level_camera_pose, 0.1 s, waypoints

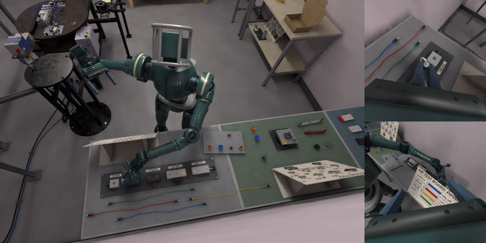R -384 738 608, 57 58 -59, -50 -32 -80, 110. L -318 1102 210, -58 70 -41, -57 0 82, 12. Base. Camera 2099, 2 88 48, 100 -3 0
R404685402557558441450468420110 L420775302442570459443500582012 B500500500

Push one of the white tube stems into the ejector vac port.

R404684402 L420775302442570459442500582000
